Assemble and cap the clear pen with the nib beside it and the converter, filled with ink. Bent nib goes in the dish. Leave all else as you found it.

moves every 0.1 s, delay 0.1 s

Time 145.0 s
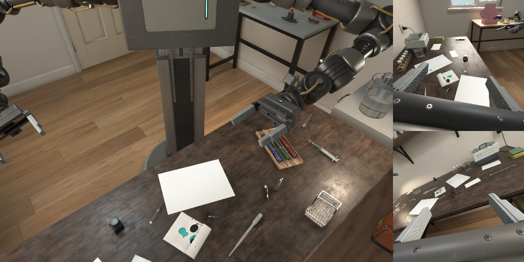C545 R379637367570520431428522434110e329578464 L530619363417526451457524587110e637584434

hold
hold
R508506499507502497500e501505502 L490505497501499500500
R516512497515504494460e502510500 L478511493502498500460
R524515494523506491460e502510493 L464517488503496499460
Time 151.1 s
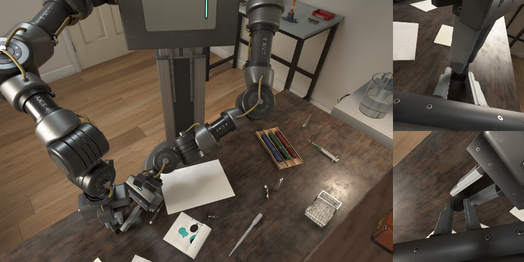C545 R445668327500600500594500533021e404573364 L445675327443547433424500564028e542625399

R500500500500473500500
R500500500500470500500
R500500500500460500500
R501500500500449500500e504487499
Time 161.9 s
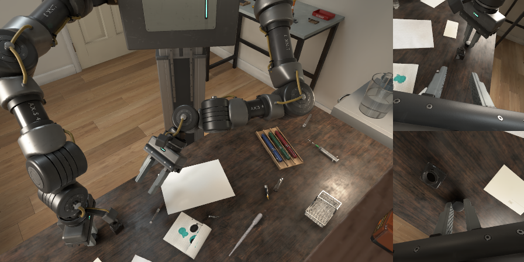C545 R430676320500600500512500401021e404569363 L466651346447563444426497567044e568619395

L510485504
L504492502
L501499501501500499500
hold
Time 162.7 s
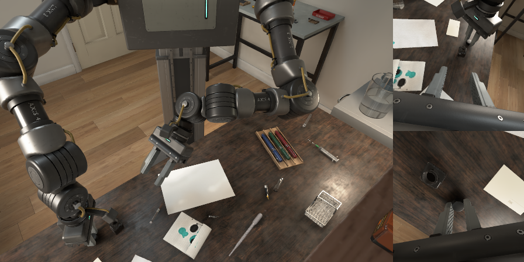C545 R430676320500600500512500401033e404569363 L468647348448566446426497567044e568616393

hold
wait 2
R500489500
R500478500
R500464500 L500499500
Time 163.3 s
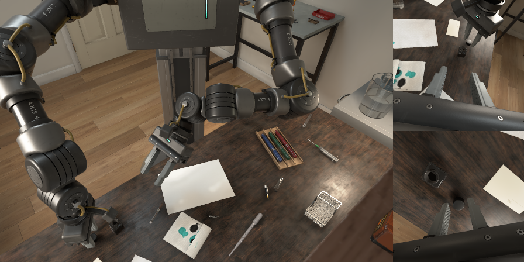C545 R430672320500600500512500401034e403566363 L468647347448566446426497568044e568616393

R500457501
R500456500
R500463500
R500472500
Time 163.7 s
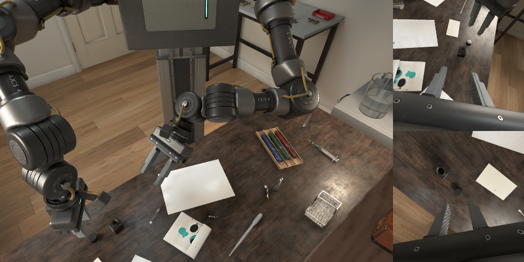C545 R430655320500600499512499401034e399555364 L468647348448566446426497568044e568616393

R499479500
R500489500
hold
hold
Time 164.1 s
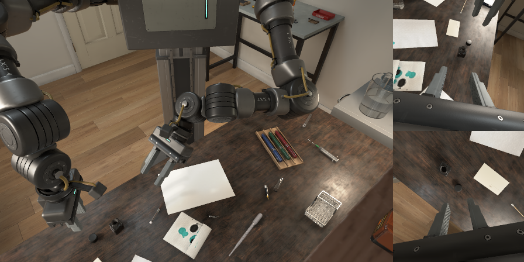C545 R430650320500600500512500401034e398551365 L468647348448566446426497568044e568616393

hold
B500500503
B500500512
B500500526
R502499500 L502500500 B500500540
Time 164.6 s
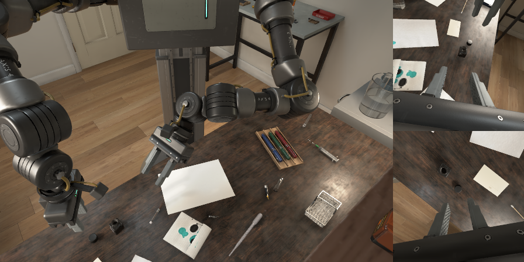C545 R433650319500600500514500401034e402551362 L471647347449566445425498566044e571616396

R503499500 B500500551
L503500500 B500500562
R501500500 B500500570
R501500500 B500500574
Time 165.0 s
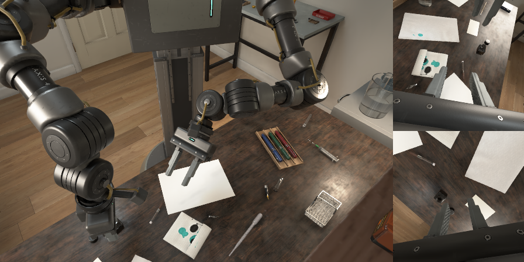C545 R459650312500600500530500405034e424551349 L493647347459566437415498553044e585616412

B500500576
B500500577
B500500575
B500500571
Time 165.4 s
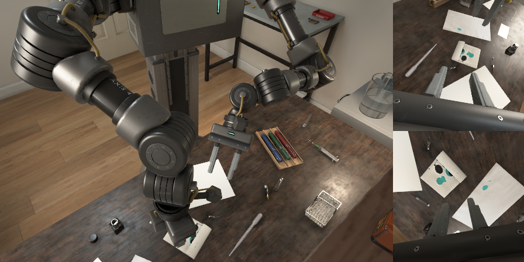C545 R497650311500600500550500414034e454551339 L522647352473566430406497533044e597616436

B500500564
B500500554
B500500542
B500500530
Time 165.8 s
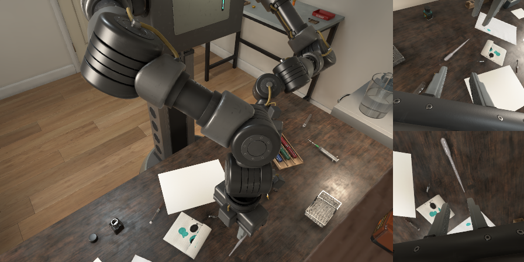C545 R527650316500600500565500424034e478551336 L544647360486566426401497516044e603616455

R498500500 L498500499 B500500516
R497500499
hold
hold
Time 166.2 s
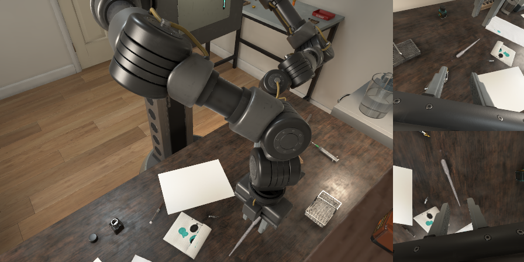C545 R533650317500600500568500427034e481551336 L548647363489566426401497512044e603616458

hold
hold
R506500511500496500500 L510499506501501501500
R512500524500491500496 L522498512502502501500
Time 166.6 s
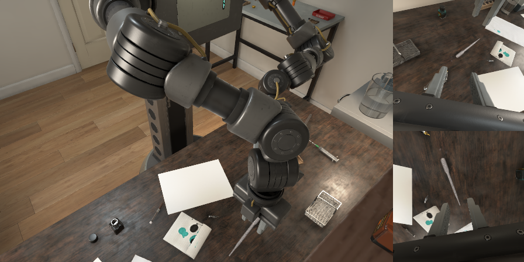C545 R533650317500600500568500427034e482551336 L548647363489566426401497512044e604616458

R520500539500483500500 L536497519503503502500
R525500548500477500500 L544497524504504503500
R527501553500472500500 L549497526505505504500
R527502553500470500500 L549497526506505504500
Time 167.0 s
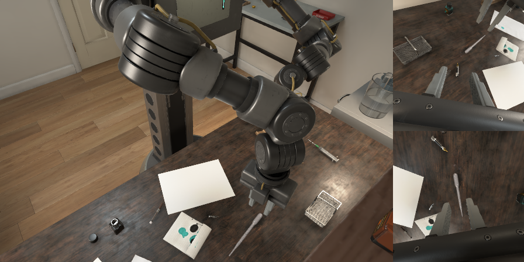C545 R541650333500600500585500447030e490549340 L563646370484569430402494516044e616611469

R526505551500471500500 L544497523505505504500
R524510548501473500500 L538497520505504503500
R517523535501477500500 L530498516503503502500
R510534519500482500500 L522499511502501501500
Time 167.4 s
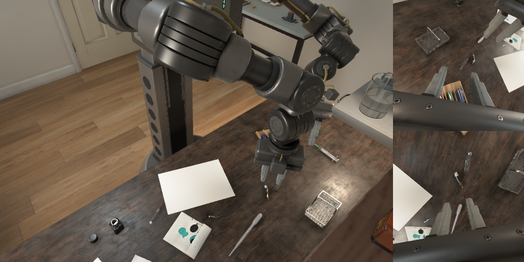C545 R552653353500600500599500484030e502551347 L581645379476573436403488522044e625604479

R503534506500490500500 L511501506
R500526501
R499514499
hold
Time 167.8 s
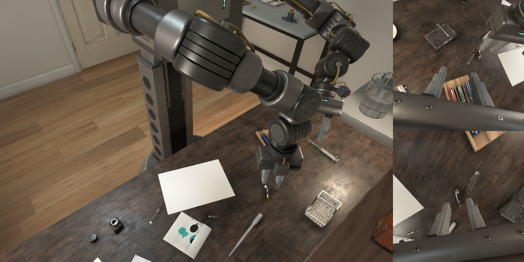C545 R553665356500600500600500497030e505559349 L585645381475573437403487522044e626603481

hold
hold
hold
R499509500500501500500
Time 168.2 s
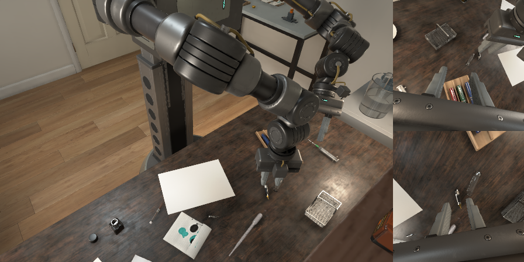C545 R553666356500600500600500496030e505559349 L585645381475573437403487522044e626603481

R498519500500501500487
R499523501500501500500
R500519500
R500515500
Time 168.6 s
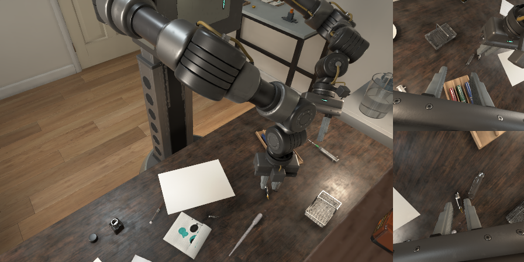C545 R553673356500600500600500495017e506565349 L585645381475573437403487522044e626603481

R499511500
R500505500
hold
hold
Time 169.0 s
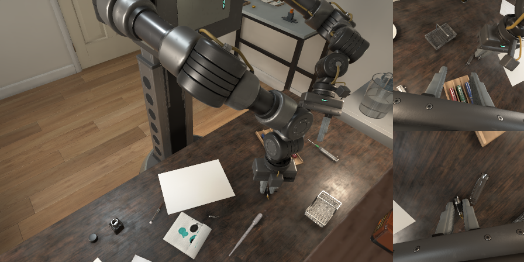C545 R553676356500600500600500495017e506567350 L585645381475573437403487522044e626603481

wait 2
R500501500
hold
R500502500
hold
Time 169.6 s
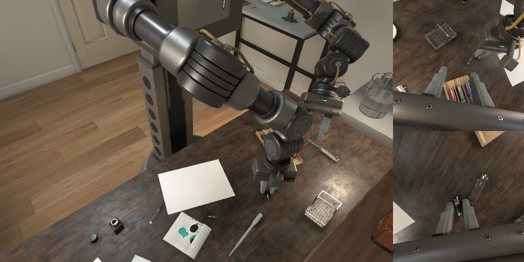C545 R553677356500600500600500495017e506567350 L585645381475573437403487522044e626603481

R499502500
hold
R500501500
R500500500
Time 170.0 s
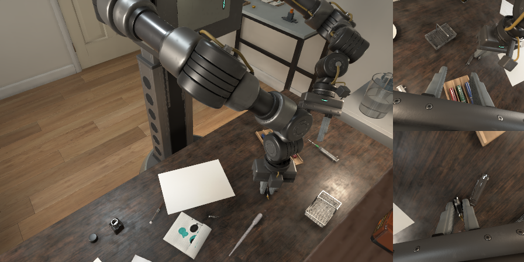C545 R553677356500600500600500495017e506568350 L585645381475573437403487522044e626603481

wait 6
R500499501500500500483
hold
hold
R500500500
hold
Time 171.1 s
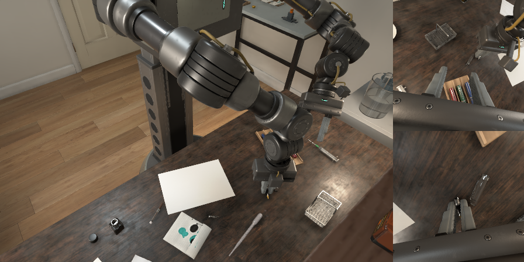C545 R553677356500600500600500495009e506567350 L585645381475573437403487522044e626603481

hold
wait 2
R500488500
R500474500501502499500
R502462500504513496500
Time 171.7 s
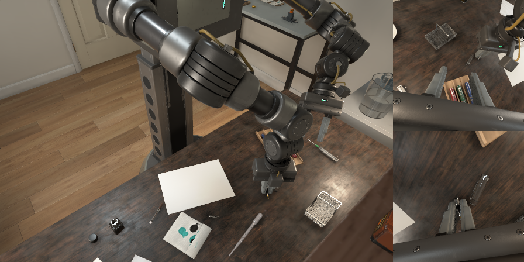C545 R553674356500600500600500495009e505564349 L585645381475573437403487522044e626603481

R505460500507525492500
R513465499510532490500
R520475498512533491500
R527483499514534492500
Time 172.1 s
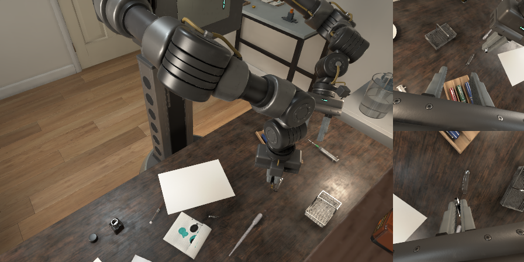C545 R557659356513599508592492461009e495559342 L585645381475573437403487522044e626603481

R529489499515534492500
R529493499516533493500
R527493498517532494500 L501499499500499501500
R527493499518532495500 L506497493501494505500
